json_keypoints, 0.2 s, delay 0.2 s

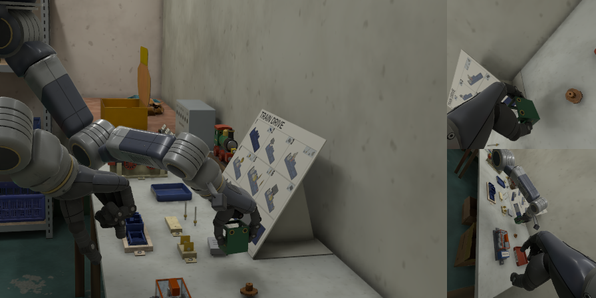R 469 -218 202, 30 14 -94, 21 96 21, 32, tips 14 14 124, 15 79 125, 6 43 74, -10 40 66, -21 39 60. L 598 159 82, -10 30 -95, -83 -55 -9, 43, tips 16 -18 124, 24 -76 125, 6 -76 125, -10 -40 60, -21 -39 55. Base. Camera 752 -936 517, -16 96 -22, 98 18 5
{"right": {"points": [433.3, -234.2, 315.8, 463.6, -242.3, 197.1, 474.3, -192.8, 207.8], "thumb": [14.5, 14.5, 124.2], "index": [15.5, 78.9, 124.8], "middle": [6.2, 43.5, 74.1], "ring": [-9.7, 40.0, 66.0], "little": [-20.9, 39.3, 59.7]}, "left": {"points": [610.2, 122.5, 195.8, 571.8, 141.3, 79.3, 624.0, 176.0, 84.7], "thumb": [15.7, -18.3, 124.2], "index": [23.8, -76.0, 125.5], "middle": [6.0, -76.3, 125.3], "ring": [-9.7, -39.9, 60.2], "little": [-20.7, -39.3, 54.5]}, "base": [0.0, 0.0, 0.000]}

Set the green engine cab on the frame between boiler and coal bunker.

{"right": {"points": [433.0, -233.6, 316.1, 463.3, -242.1, 197.4, 474.0, -192.2, 208.0], "thumb": [14.1, 14.5, 123.8], "index": [15.4, 78.7, 124.8], "middle": [6.2, 43.5, 74.2], "ring": [-9.7, 39.9, 65.9], "little": [-20.7, 39.3, 59.9]}, "left": {"points": [592.2, 121.4, 275.3, 572.9, 156.0, 159.4, 620.7, 162.6, 163.6], "thumb": [17.7, -47.2, 116.2], "index": [22.6, -61.2, 122.9], "middle": [6.0, -63.4, 121.2], "ring": [-9.7, -40.9, 57.3], "little": [-21.1, -40.6, 51.9]}, "base": [-0.1, 0.2, 0.000]}
